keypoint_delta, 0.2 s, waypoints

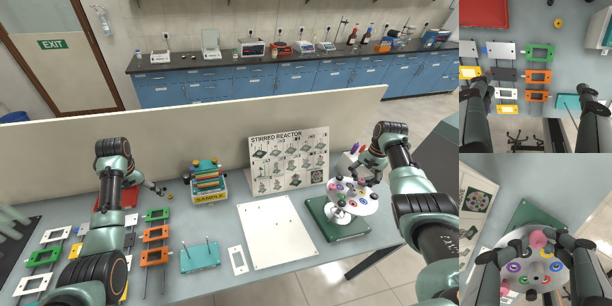R 534 600 493, 4 100 -4, 73 -6 -68, 17, tips 0 -16 143, 12 19 146, -12 18 145. L -332 592 406, 0 100 0, 98 0 21, 126, tips 0 75 145, 12 -74 147, -12 -74 147. Base. Head -12 42. Camera 794, 0 67 74, 100 0 0

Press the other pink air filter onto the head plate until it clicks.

R501498500504500497496501504t500499500i500501500m500501500 L500500500500500500500500500 B500500500
